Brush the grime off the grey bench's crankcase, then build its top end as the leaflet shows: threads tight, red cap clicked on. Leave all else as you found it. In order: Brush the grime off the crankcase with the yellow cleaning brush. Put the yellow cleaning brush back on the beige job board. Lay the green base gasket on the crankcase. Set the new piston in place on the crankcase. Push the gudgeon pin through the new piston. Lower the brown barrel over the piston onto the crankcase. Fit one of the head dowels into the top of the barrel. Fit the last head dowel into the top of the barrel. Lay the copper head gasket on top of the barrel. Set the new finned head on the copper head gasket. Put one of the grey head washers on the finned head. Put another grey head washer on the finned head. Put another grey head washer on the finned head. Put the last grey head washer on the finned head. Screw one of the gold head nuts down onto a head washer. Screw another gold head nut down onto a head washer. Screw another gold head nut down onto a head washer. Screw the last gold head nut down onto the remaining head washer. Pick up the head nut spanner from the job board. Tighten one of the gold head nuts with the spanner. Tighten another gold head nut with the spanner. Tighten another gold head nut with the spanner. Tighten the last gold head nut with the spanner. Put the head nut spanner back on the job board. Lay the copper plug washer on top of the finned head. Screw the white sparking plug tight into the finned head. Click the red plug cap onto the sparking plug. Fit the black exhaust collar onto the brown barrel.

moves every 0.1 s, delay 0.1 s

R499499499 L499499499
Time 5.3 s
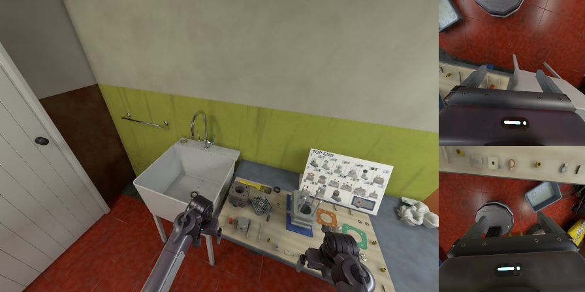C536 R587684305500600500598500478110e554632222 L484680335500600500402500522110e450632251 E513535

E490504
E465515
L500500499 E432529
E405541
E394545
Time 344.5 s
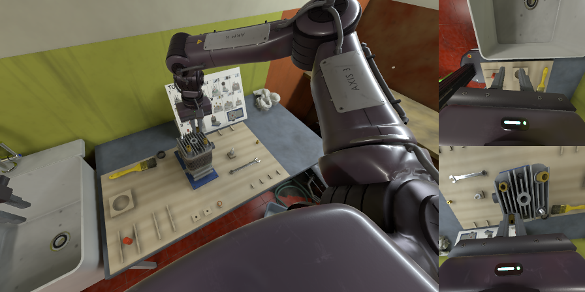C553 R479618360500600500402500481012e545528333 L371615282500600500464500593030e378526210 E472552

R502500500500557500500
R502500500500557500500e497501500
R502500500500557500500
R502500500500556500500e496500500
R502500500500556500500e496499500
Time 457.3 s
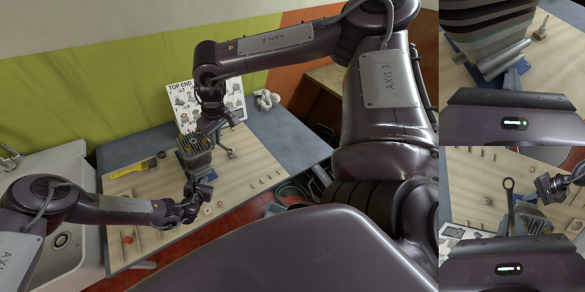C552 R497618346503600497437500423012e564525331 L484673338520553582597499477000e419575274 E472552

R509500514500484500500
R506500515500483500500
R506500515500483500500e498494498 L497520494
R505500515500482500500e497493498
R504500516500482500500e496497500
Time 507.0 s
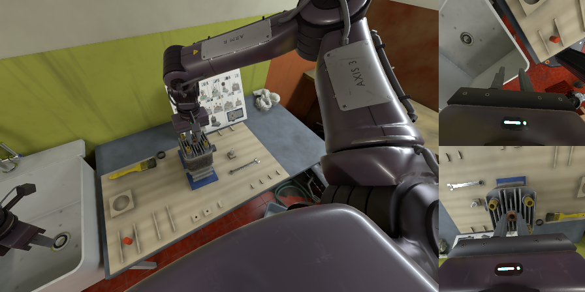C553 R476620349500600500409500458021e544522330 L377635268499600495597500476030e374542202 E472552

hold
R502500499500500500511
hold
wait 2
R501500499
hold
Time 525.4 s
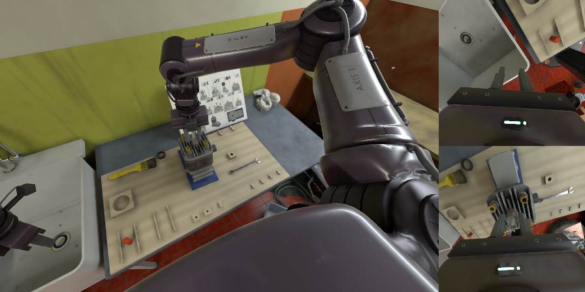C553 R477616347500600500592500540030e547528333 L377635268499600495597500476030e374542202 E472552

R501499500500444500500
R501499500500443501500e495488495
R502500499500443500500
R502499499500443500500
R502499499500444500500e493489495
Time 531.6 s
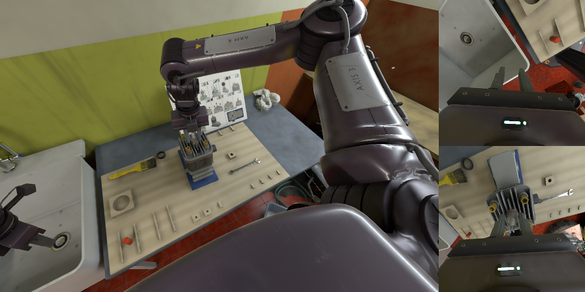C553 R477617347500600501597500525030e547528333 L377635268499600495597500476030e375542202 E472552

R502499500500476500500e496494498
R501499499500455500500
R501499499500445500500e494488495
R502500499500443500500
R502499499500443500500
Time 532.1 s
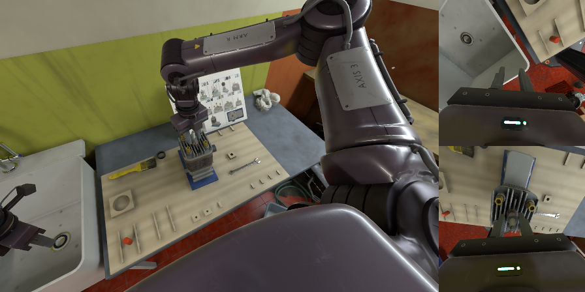C553 R477617347500600500558500581030e546523331 L377635268499600495597500476030e374542202 E472552

R502499499500444500500e493488495
R501499500500443500500
R501499500500443500500e494496498
R502500500500443500500
R502500499500443500500e497500500
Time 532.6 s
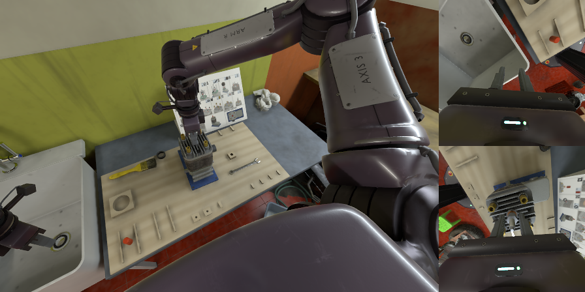C553 R477617348500600500455500589030e544518329 L377635268499600495597500476030e375542202 E472552

R501499499500444500500
R502499499500444500500e497502501
R502499499500443500500e498505502
R502500500500443500500
R501500500500444500500e496499499
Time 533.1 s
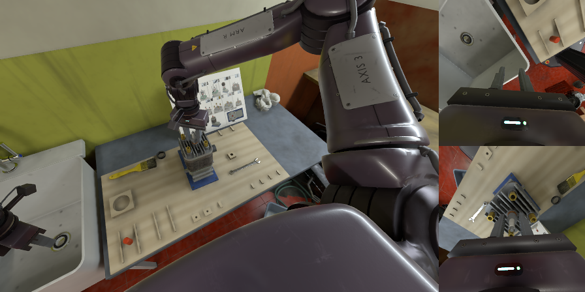C553 R477617347501600500401501512030e544519329 L377636268499600495597500476030e375542202 E472552

R501499499500443500500e498502501
R502499499500443500500e499504502
R502500500499443500500
R502500500499444500500e497500500
R501499499500444501500
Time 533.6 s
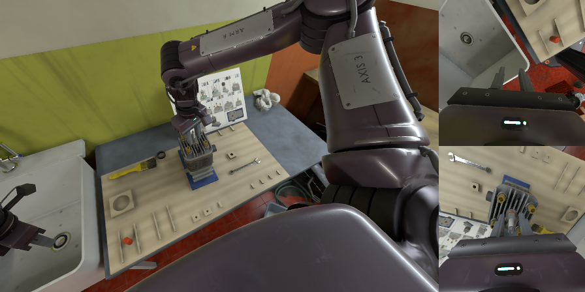C553 R477617348501600500453501412030e543518328 L377635268499600495597500476030e374542202 E472552

R501499499500443501500e500503501
R501499499500443500500
R502500500500443500500e498502501
R502499500500447500470
R502500499500468500500
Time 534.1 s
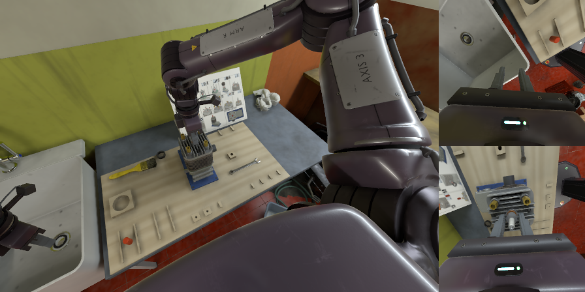C553 R477617348500600501547500412030e544518328 L377635268499600495597500476030e375542202 E472552

R501499499500489500500
hold
hold
hold
R502499499500504500500
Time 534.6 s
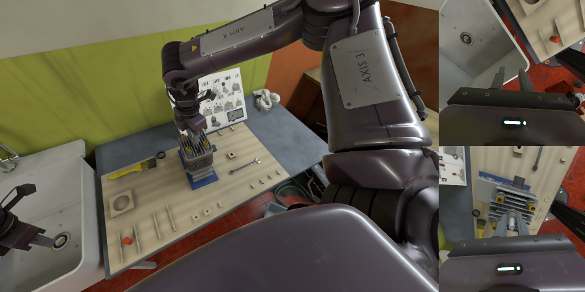C553 R477617347500600500570500429020e543517328 L377635268499600495597500476030e375542202 E472552

R502499499500524500500
R502499499500546500500
R502499499500555500500
R502499499500556500500
R502499499500557500500
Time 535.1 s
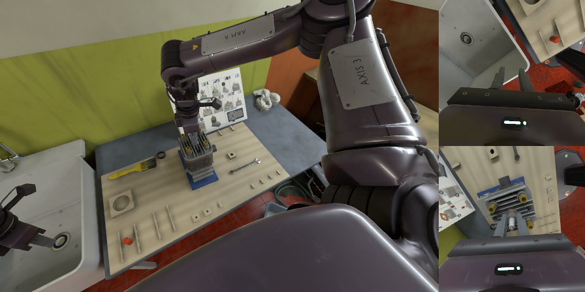C553 R477617347501600500498500400020e545522330 L377635268499600495597500476030e375542202 E472552

R502499499500557500500
R502499499500557500500e497503501
R502499499500556500500e496498499
R502499498500556500500e496498499
R502499498500557500500
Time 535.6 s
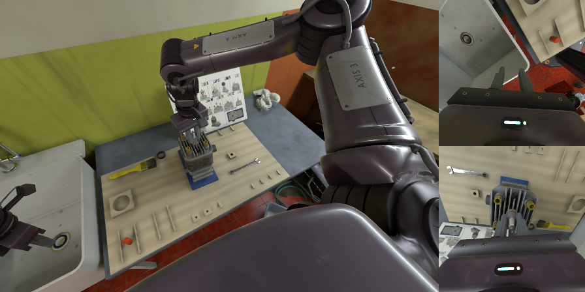C553 R477617348500600500416500446020e546525331 L377635268499600495597500476030e375542202 E472552

R502499498500557500500e497503501
R501499498500557500500e496500500
R501499498500556500500e495500500
R501499498500556500500e496500500
R501499498500557500500e497503501
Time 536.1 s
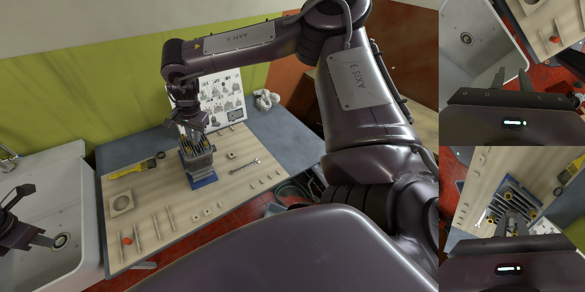C553 R477617347500600500419500559020e546525331 L377635268499600495597500476030e374542202 E472552

R501499498500557500500e496501500
R501499498500557500500
R501499498500556500500e496500500
R500499499500556500500e496499500
R500499499500557500500e496501500
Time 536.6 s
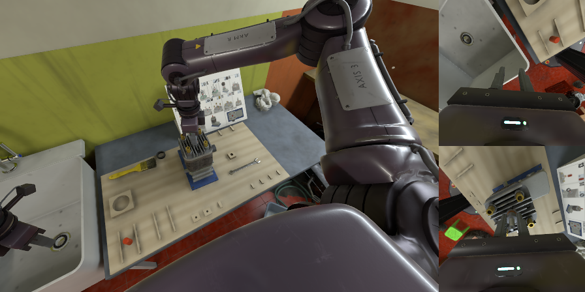C553 R477617347500600500514500599020e547526332 L377635268499600495597500476030e374542202 E472552

R500499499500557500500e497501500
R500499499500557500500
R500499499500557500500e499511504
R501499499500553500500
R501499499500532500500
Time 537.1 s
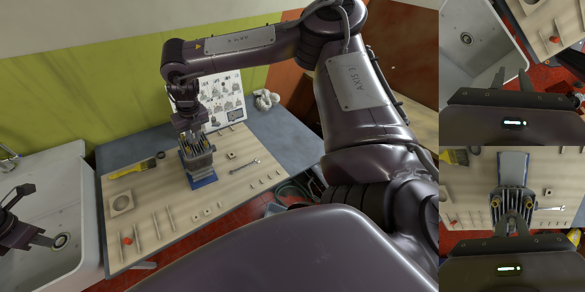C553 R477617347500600500594500535020e547529333 L377635268499600495597500476030e374542202 E472552

R501499500500511500500
hold
hold
R501499500500500500510
hold
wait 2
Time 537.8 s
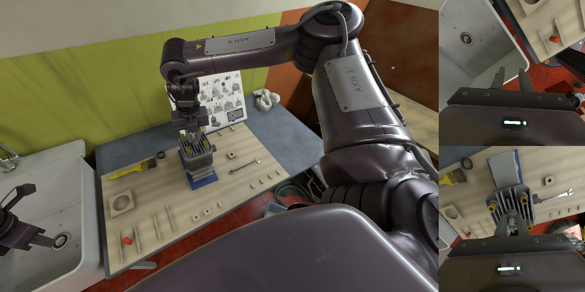C553 R477617348500600500597500526020e547530333 L377635268499600495597500476030e374542202 E472552

hold
hold
R502500499500496500500e498497499
R502500499500476500500e497493498
R502499499500454500500
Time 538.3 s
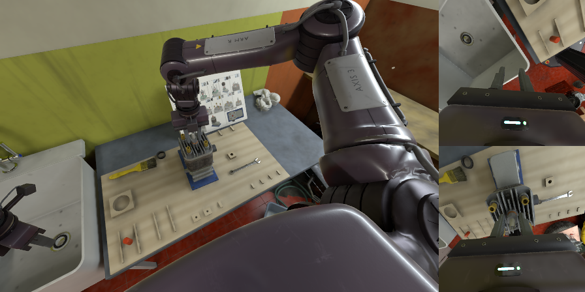C553 R477617348500600500591500541030e547528333 L377635268499600495597500476030e374542202 E472552

R501499499500445500500
R501499499500443500500e495489496
R501499499500443500500
R502500499500443500500e494489495
R502500499500444500500
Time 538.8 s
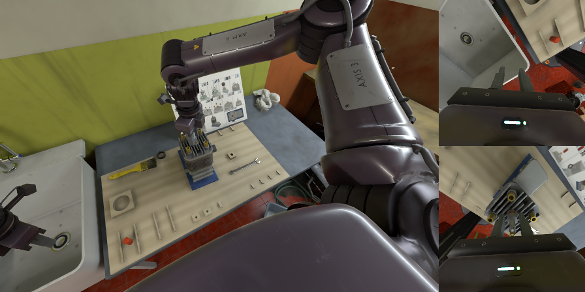C553 R476617347500600500518500598030e546524331 L377636268499600495597500476030e374542202 E472552

R502499499500444500500e493488494
R502499500500443500500
R502499500500443500500e495498499
R502500499500444500500
R502500500500444500500e497501500
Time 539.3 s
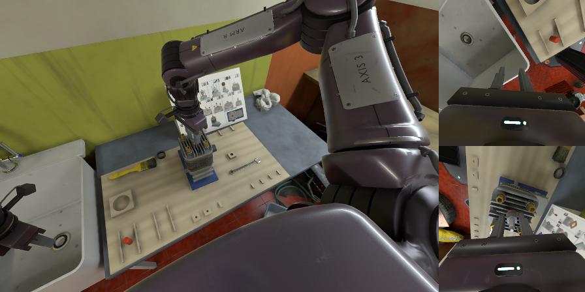C553 R477617348500600500421500562030e544518329 L377635268499600495597500476030e375542202 E472552

R501499499500443500500e498504502
R501499499500443500500
R502499500500443500500e497502501
R502500499500443500500
R502500499500443500500e498501500
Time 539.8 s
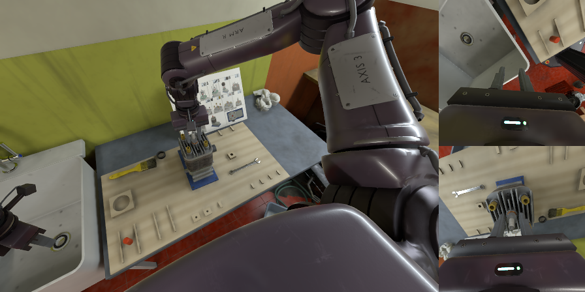C553 R477617347501600500409501458030e544518329 L377636268499600495597500476030e375542202 E472552

R501499500500443500500e498501500
R501499500499444500500e498503501
R501499499500444500500
R502500499500443500500e499500500
R502499499500443500500e500504502
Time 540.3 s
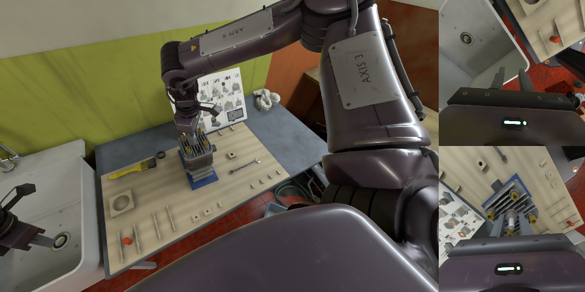C553 R477617347501600501506501400030e544518328 L377635268499600495597500476030e375542202 E472552

R502500500500444500500
R501500500500447500470e499503502
R501499499500467500500
R502500499499489500500
hold
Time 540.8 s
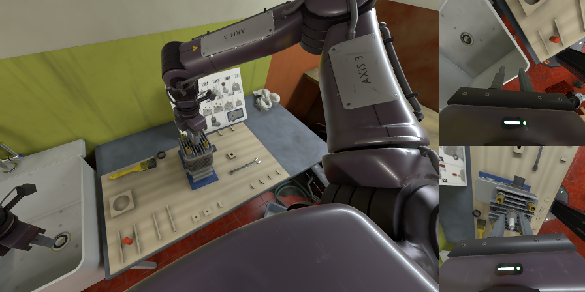C553 R477617347500600500571500429030e544519329 L377636268499600495597500476030e374542202 E472552

R501499500
hold
R502499500501504501500
R502499500501524500500
R502499499500546500500
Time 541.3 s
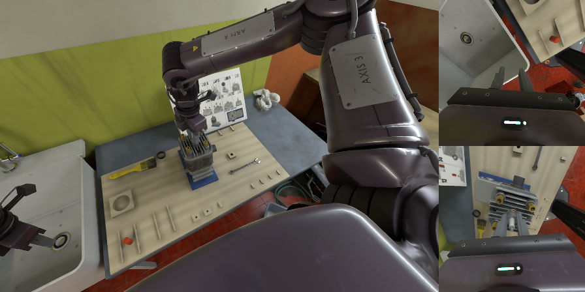C553 R477617348500600500559500419020e545520329 L377636268499600495597500476030e375542202 E472552

R502499499500556500500
R502499499500557500500
R502499499500557500500
R502499499500557500500e496503501
R502499499500557500500
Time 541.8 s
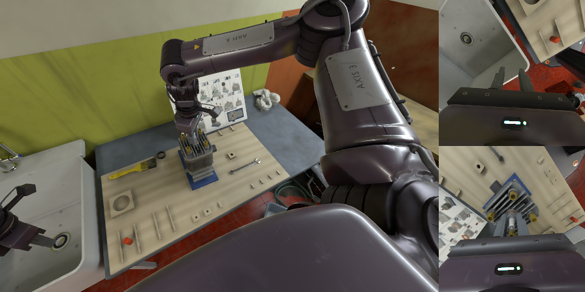C553 R477617347500600500466500406020e546526332 L377635268499600495597500476030e375542202 E472552

R502499499500557500500e496499499
R502499498500557500500
R502499498500556500500e496500500
R502499498500556500500e496499500
R501499498500557500500e496500500
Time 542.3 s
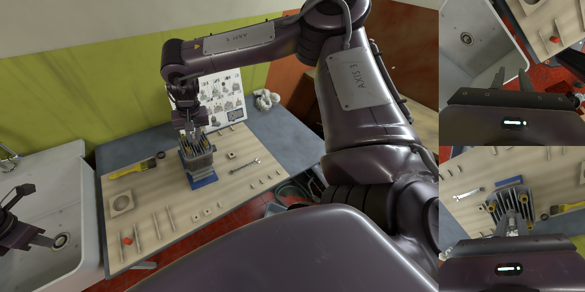C553 R477617347500600500401500486020e546525331 L377635268499600495597500476030e375542202 E472552

R501499498500557500500e496501500
R501499498500557500500e496500500
R501499498500557500500e497501500
R501499498500557500500e497503501
R501499498500557500500e497502501
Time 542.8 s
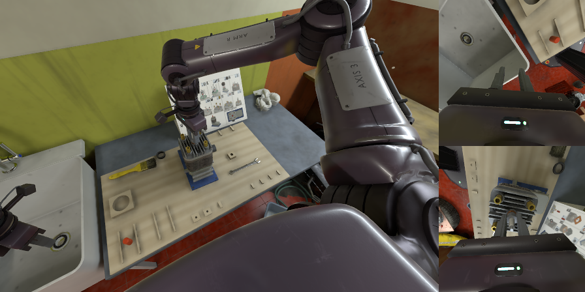C553 R477617347500600500443500582020e546525331 L377635268499600495597500476030e374542202 E472552

R501499498500557500500
R500499499500557500500e497501500
R500499499500557500500e496499499
R500499499500556500500e497498499
R500499499500557500500e498502501
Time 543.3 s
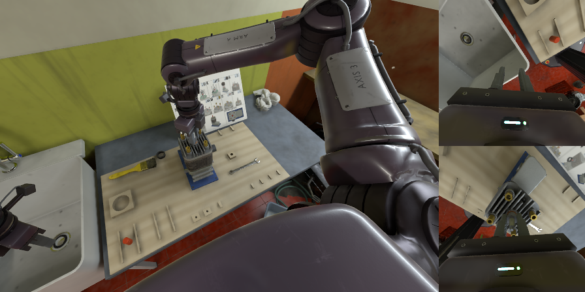C553 R477617347500600500547500588020e546526332 L377635268499600495597500476030e374542202 E472552

R500499499500557500500
R501499499500553500500e499509503
R501499499500532500500
R501499500500511500500
hold
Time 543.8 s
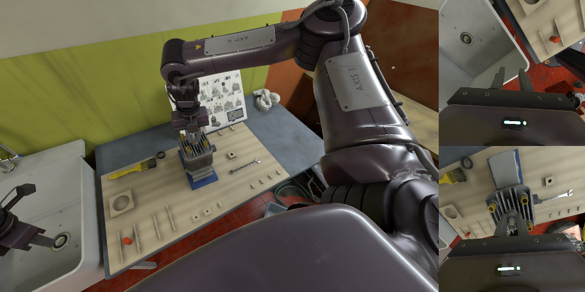C553 R477617347500600500597500526020e547528333 L377635268499600495597500476030e374542202 E472552

hold
R501499500500500500510
hold
hold
hold
hold
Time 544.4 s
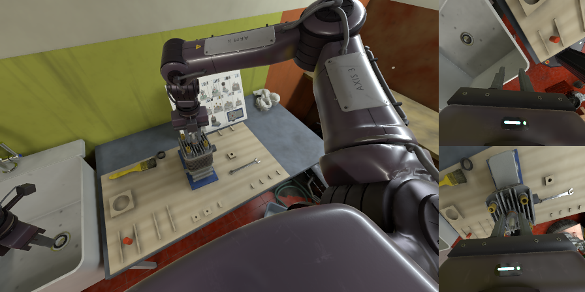C553 R476617348500600500597500525030e547528333 L377635268499600495597500476030e374542202 E472552

hold
R502500499500496500500
R502499499500476500500
R502499499500454500500e496492497
R501499499500445501500
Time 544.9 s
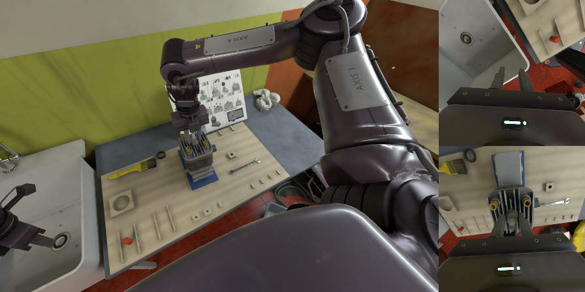C553 R477617347500600500582500558030e547526332 L377635268499600495597500476030e374542202 E472552

R501499499500443501500e495489496
R502500499500443500500
R502500499500443500500
R502500499500444500500e492489495
R501499500500444500500
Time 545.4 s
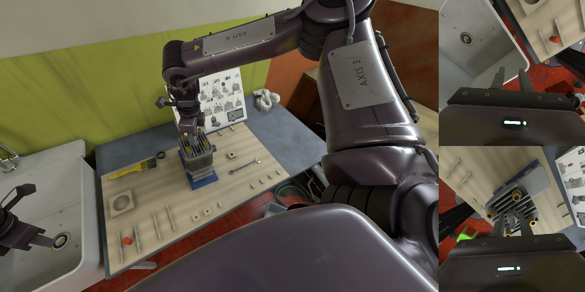C553 R477617347500600499497501600030e546522330 L377635268499600495597500476030e374542202 E472552

R501499500500443500500e494495497
R502499500500443500500e497499499
R502499499500443500500e497501500
R501499499500443501500e498502501
R501500499500443501500e497502501
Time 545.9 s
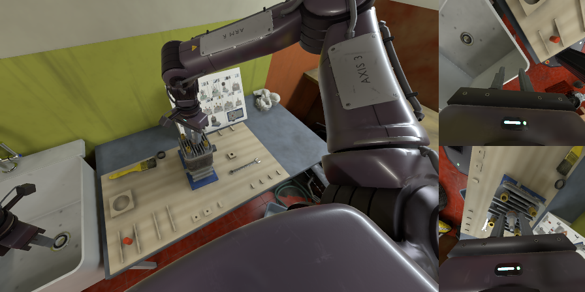C553 R477617347500600499406501534030e544519329 L377635268499600495597500476030e375542202 E472552

R502500499500444500500e497500500
R502500499500443500500e496500500
R501499500500443500500e498502501
R501499500500444500500
R502500500500444501500e498501500
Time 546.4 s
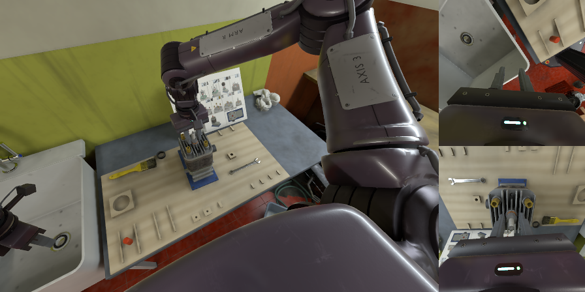C553 R477617347501600500426501432030e543518328 L377635268499600495597500476030e375542202 E472552

R502499499500443501500e500502501
R502499499500443500500e499503501
R501499500500443500500e498502501
R501500500500443500500e498501501
R501500499500443500500e498500500
